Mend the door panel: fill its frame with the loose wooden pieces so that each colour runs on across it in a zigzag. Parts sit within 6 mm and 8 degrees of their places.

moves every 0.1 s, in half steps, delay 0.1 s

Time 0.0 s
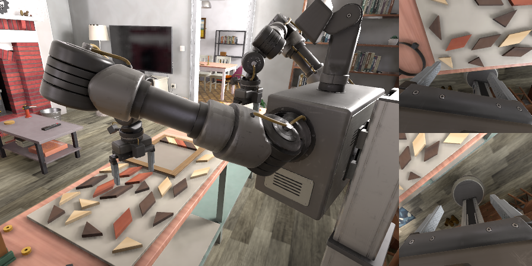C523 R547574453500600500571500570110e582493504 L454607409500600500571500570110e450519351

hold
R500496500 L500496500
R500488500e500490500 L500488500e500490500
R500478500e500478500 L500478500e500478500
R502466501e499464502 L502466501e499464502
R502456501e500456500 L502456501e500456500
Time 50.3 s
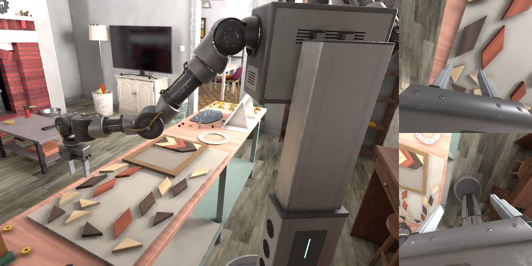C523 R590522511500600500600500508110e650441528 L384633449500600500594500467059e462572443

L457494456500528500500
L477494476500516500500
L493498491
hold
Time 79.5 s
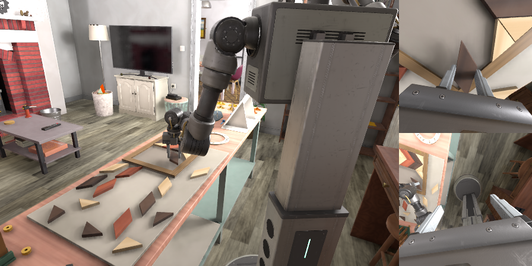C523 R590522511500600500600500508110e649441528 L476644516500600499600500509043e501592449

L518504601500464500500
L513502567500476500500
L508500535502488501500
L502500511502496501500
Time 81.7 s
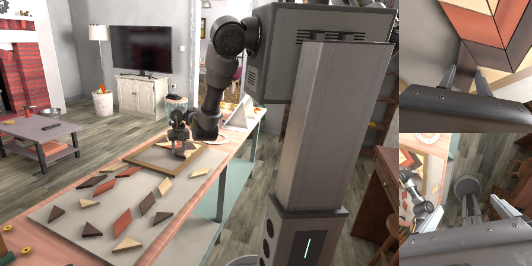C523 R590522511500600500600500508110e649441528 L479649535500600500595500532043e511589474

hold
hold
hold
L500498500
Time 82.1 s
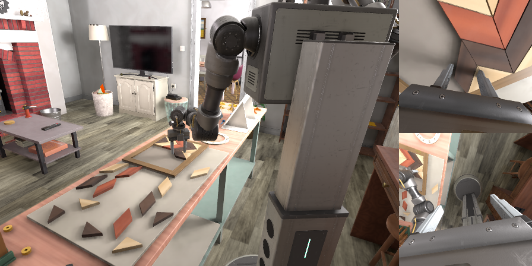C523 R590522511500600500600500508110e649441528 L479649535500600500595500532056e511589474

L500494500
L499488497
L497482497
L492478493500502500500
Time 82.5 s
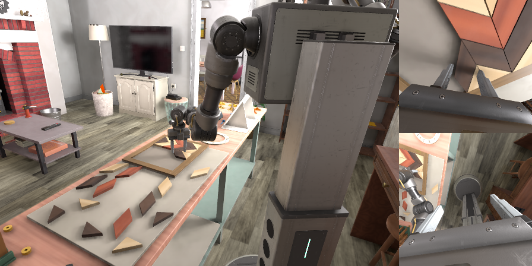C523 R590522511500600500600500508110e649441528 L479647535499600500595501532056e510589474

L479480477501510498500
L459484455501518498503
L434492426500526500500
L417496409500534500500
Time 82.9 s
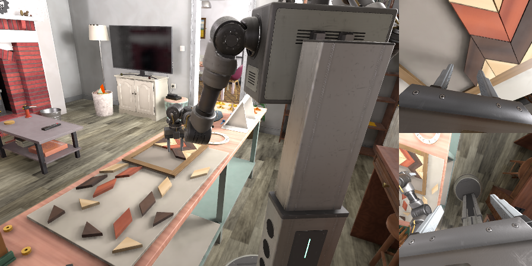C523 R590522511500600500600500508110e649441528 L474643529500600500597500524059e503590468

L403500395500538500500
L400500390500540500500e487506444
L400500390499540502500
L400500392499542502500
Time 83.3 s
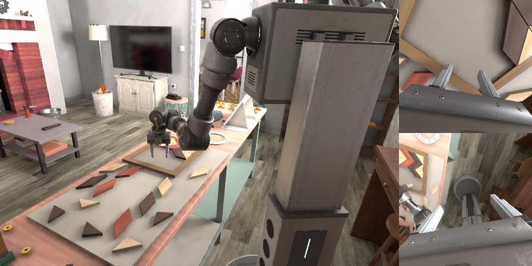C523 R590522511500600500600500508110e650441528 L455643509500600500600500499059e500591456

L400500392499542502500
L398502389498542499500
L398502389497540501500
L398506389499540502500
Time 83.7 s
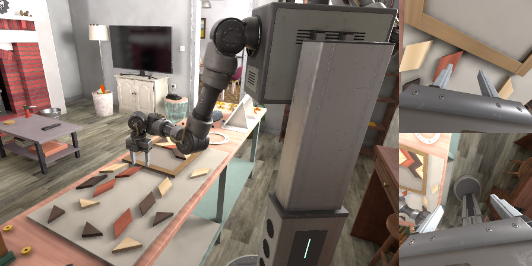C523 R590522511500600500600500508110e650441528 L436643488501600500596499471059e499591451

L400510390499540502500
L404512396500540500500
L412510405499536502500
L430510425499528502500
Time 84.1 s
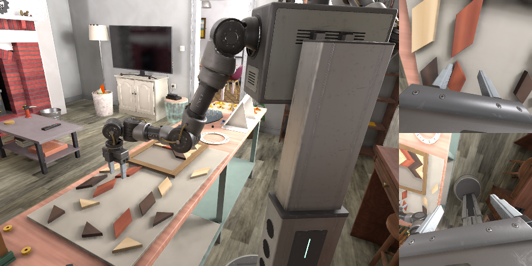C523 R590522511500600500600500508110e649441528 L416645466501600500584500446059e491589451

L454508451499518502500
L475504476500510500500
hold
L498500499
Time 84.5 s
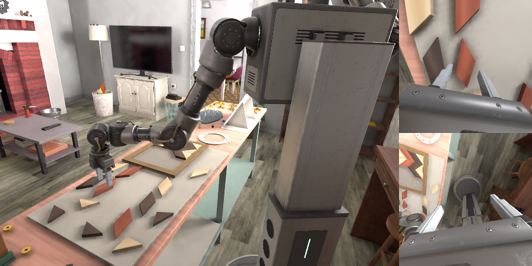C523 R590522511500600500600500508110e649441528 L408646457500600500577500437059e484586451

hold
hold
hold
L500510500
L500520500
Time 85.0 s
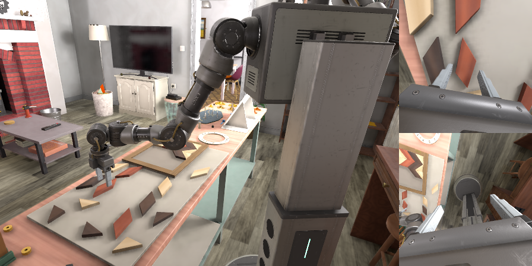C523 R590522511500600500600500508110e649441528 L408646457500600500578500437059e484586451

L500528500
L500530500
L500522500
L500512500499500502480
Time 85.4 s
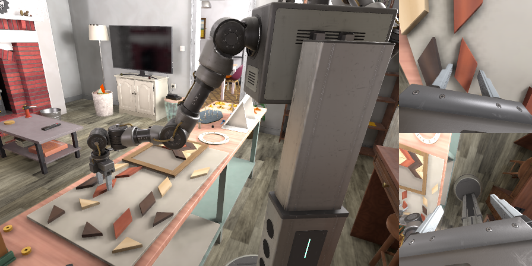C523 R590522511500600500600500508110e649441528 L408652457500600500578500437059e483586452

hold
hold
hold
hold
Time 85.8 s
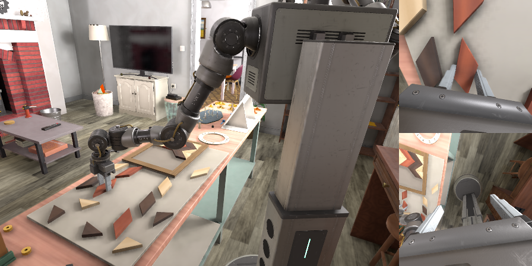C523 R590522511500600500600500508110e649441528 L408653457500600500578500437043e483586452

hold
L500498500500500500494
L500490500
L502478501
L504466501
L506460507501498498500
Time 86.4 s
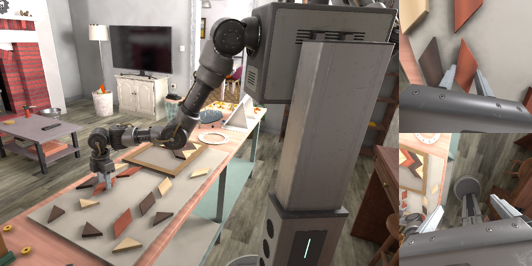C523 R590522511500600500600500508110e649441528 L408650457499600500578500437043e484586452

L518464526501492498500
L533472549500482500500
L555484576500474500500
L568492598500466500500e531512514
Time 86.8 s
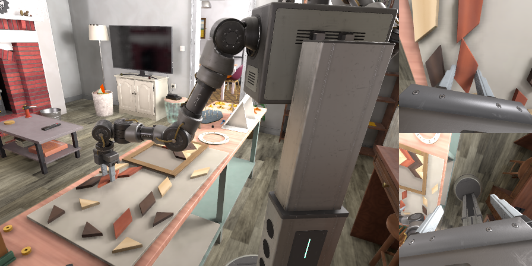C523 R590522511500600500600500508110e649441528 L412644464499600500582500443043e486587451

L577498612501462498500
L580500618501460498500
L581500616501460498500
L582500618501458498500
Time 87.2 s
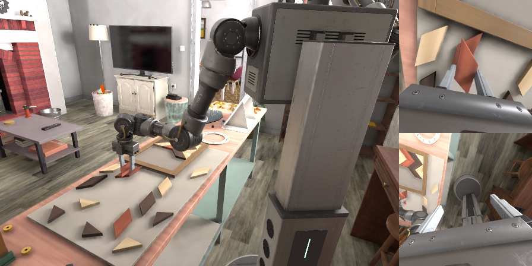C523 R590522511500600500600500508110e649441528 L427643485500600500594500466043e492589453

L580500618500458500500
L581500616500460500500
L582500616502460501500
L582502616503460499500
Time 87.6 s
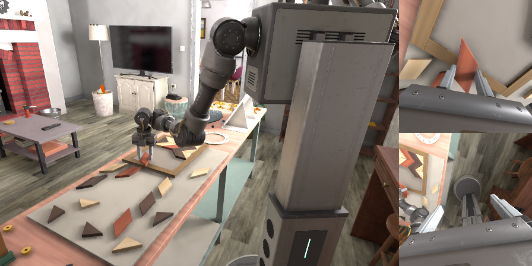C523 R590522511500600500600500508110e649441528 L443643508500600499600500493043e495589460

L580504618501460498500e523482586
L577506614500460500500e529476594
L569504601500466500500e535476588
L557504581500472500500e537480573
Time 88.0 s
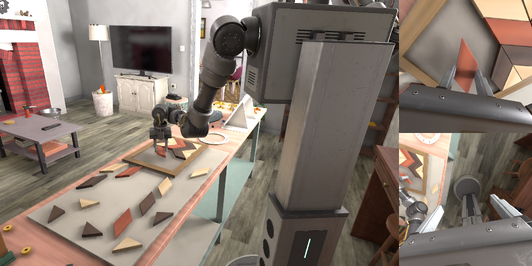C523 R590522511500600500600500508110e649441528 L458645531500600500598500521043e500586475

L536502552500482500500e528484551
L520502527502490501500e518490530
L507500509e508496512
Le503500503
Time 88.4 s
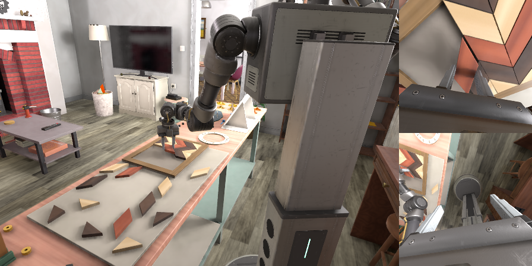C523 R590522511500600500600500508110e649441528 L465645540500600500595500531043e506583486

hold
hold
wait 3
L499504497
L499508497
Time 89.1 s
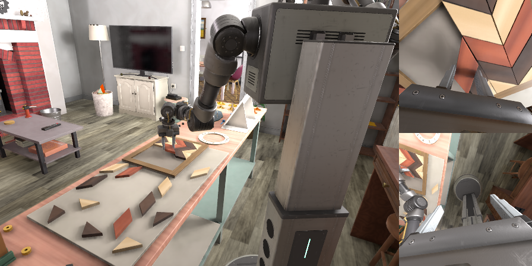C523 R590522511500600500600500508110e649441528 L465645540500600500595500531043e506583487

L500510500
L502510501500498500500
L502510501
L502510501
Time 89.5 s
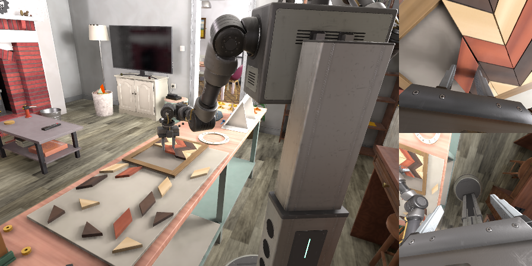C523 R590522511500600500600500508110e649441528 L465647540500600500595500532043e507583487

L501508503
L503504503
hold
L501500503500500500513
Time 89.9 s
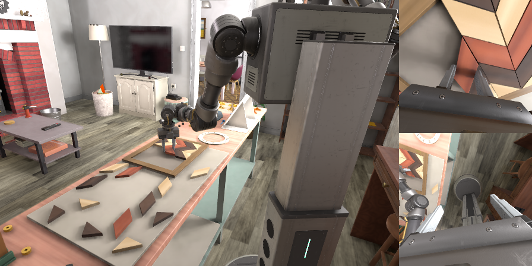C523 R590522511500600500600500508110e649441528 L465649541500600500595500532043e509583488

hold
hold
hold
L500498500
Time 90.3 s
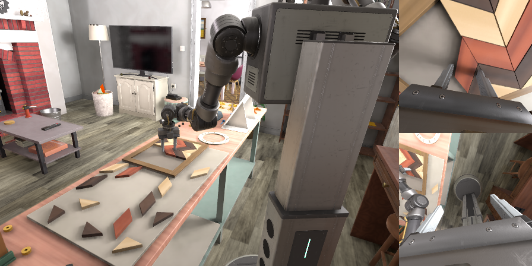C523 R590522511500600500600500508110e649441528 L465649541500600500595500532056e509583489

L500494500
L501488498
L501482496500502500500
L505478493500506500500
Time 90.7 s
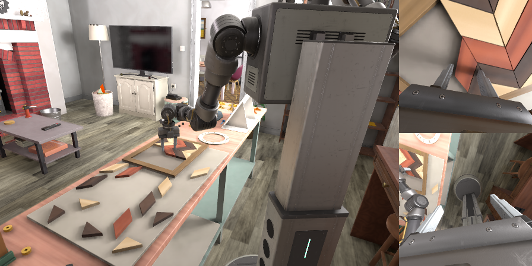C523 R590522511500600500600500508110e649441528 L465648541500600500595500532056e508583488

L517480478500518500500e477518449
L534484461500532500503e477530419
L556492436500552500500
L573496419500566500500
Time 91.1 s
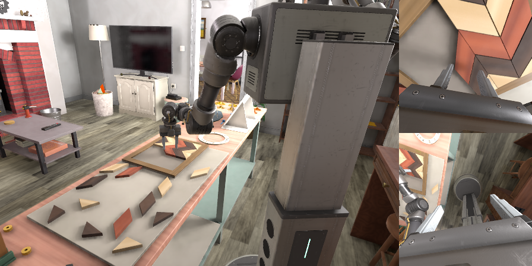C523 R590522511500600500600500508110e649441528 L468644537499600500598501522056e504586479

L582500407498574499500
L587500404499578497500
L588504403499580497500
L585506404501578498500e513508381
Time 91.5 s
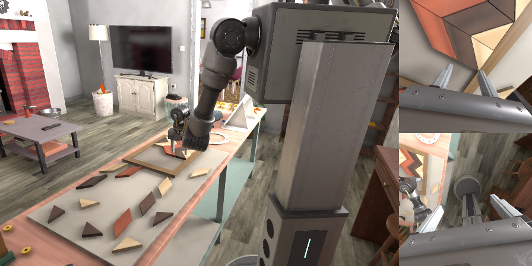C523 R590522511500600500600500508110e649441528 L483643521499600500597500475059e502592454

L586510402500578500500e515500386
L582510407500576500500
L573512419500568500500
L561510433499556497500
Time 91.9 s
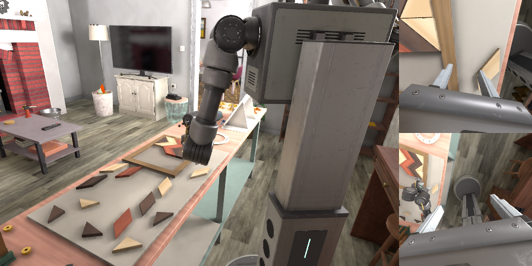C523 R590522511500600500600500508110e649441528 L500645502499600500571501429059e505592432

L540508457498536499500
L521504478500518500500
L507502492
hold
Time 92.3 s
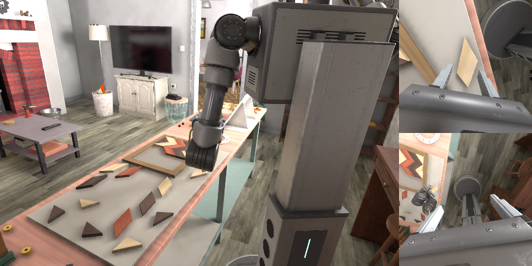C523 R590522511500600500600500508110e649441528 L509646492499600500548500412059e508591421

L500500500500500500500
L500500500
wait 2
L499510502
L499520502
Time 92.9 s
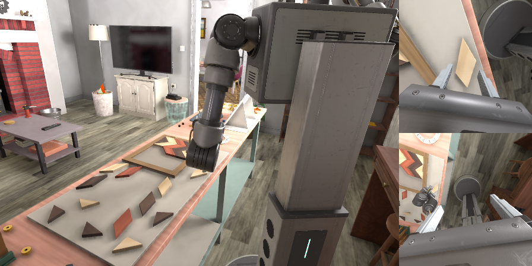C523 R590522511500600500600500508110e649441528 L509646492500600500548500412059e508591420

L502528501
L502528501500502500500
L502522501
L500512500500500500480
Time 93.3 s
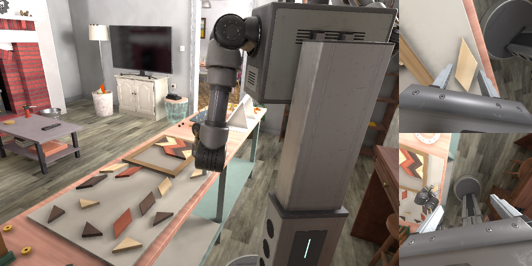C523 R590522511500600500600500508110e649441528 L509651492500600500547500412059e516592421

hold
hold
hold
hold
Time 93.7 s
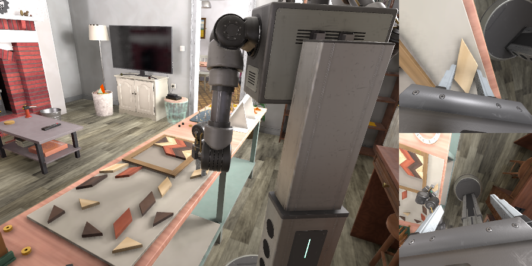C523 R590522511500600500600500508110e649441528 L509653492500600500547500412044e519592422

hold
L500498500500500500494
L500490500
L500480500
L497468501e441494499
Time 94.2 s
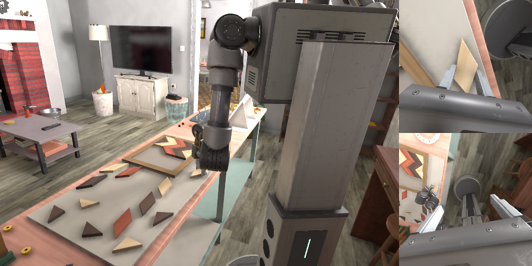C523 R590522511500600500600500508110e649441528 L509652492500600500547500412043e518592421

L493460506500496500500
L480462520500486500500
L461472537498474499500
L437484560501456498500
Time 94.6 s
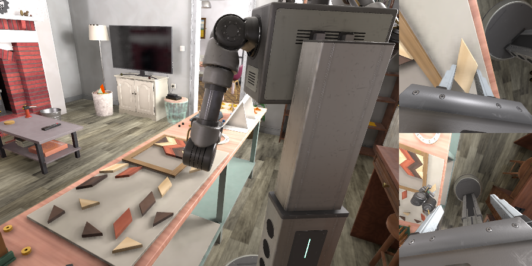C523 R590522511500600500600500508110e649441528 L507645494500600500552500415043e506591422

L420492577500444500500
L412498587500438500500
L406500591499436502500
L402500591500434500500
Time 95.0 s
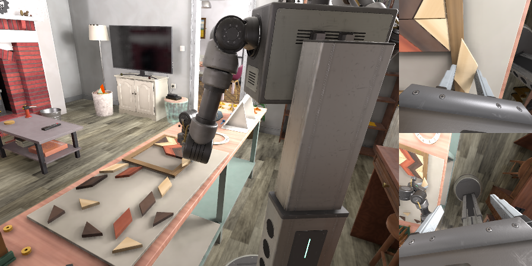C523 R590522511500600500600500508110e649441528 L491643509500600500580500440043e504593438

L404500590500434500500
L405500588499434502500
L404500590501434503500
L402502591501434503500e499452651
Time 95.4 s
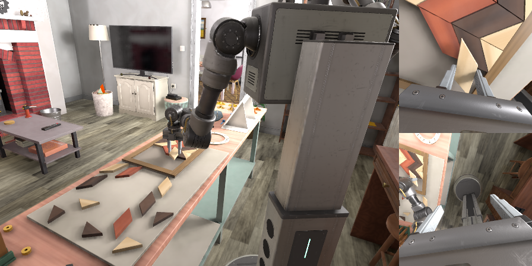C523 R590522511500600500600500508110e649441528 L472644527501600499598499481043e503591461

L408506587501436503500
L417506578499444502500
L434506563499454502500
L457502541499470502500
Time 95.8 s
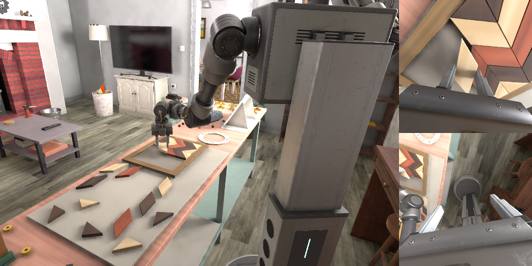C523 R590522511500600500600500508110e649441528 L455645543501600500598499521043e502580490

L476500523501484503500
L491498507501494503500
hold
hold
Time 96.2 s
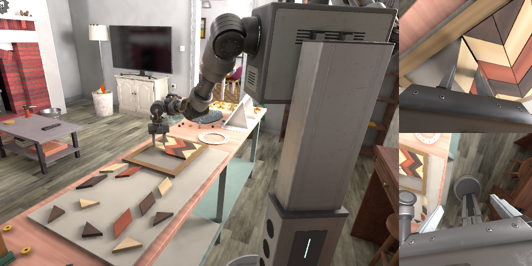C523 R590522511500600500600500508110e649441528 L451645547500600500595500532043e500573499

hold
hold
L498500499
hold
hold
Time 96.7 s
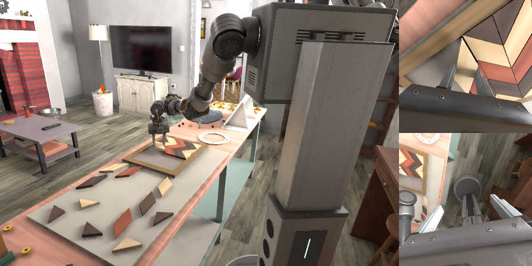C523 R590522511500600500600500508110e649441528 L451645547500600500595500532043e500573499

hold
L499504502
L499506502
L499510502
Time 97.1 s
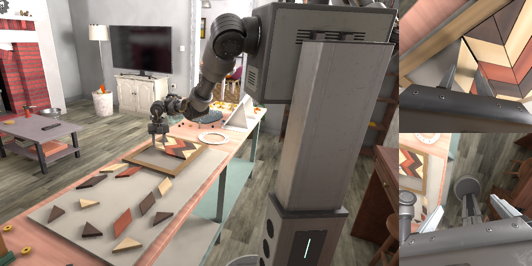C523 R590522511500600500600500508110e649441528 L451646548500600500595500532043e500573499

L500512500
L500512500
L502510501
L504506501
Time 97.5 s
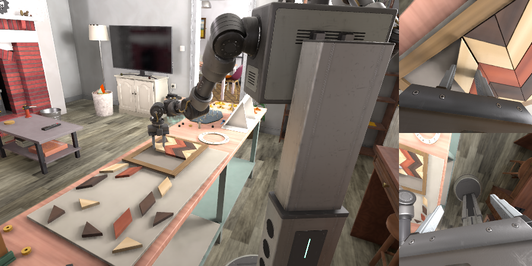C523 R590522511500600500600500508110e649441528 L450648548500600500595500532043e500573500

L503504503
hold
L500500500500500500513
hold
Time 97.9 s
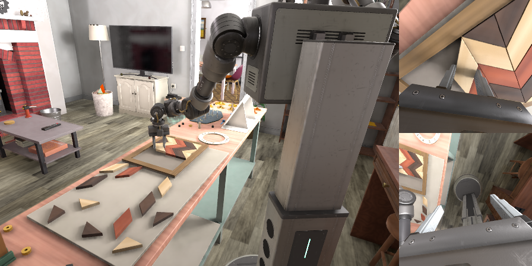C523 R590522511500600500600500508110e649441528 L451649548500600500595500532043e500572500

hold
hold
L500498500
L502494501
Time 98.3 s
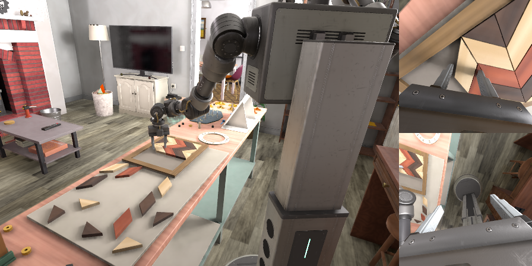C523 R590522511500600500600500508110e649441528 L451649548500600500595500532056e500573500

L500488500
L499482497
L497478490
L494480470500496500500
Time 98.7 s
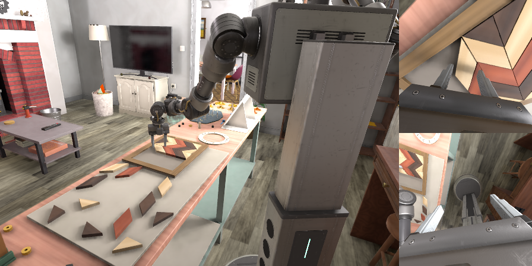C523 R590522511500600500600500508110e649441528 L451646548500600500595500532056e500573500

L488484442500492500503
L479492407500488500500
L473496383500486500500
L471500367498486499500
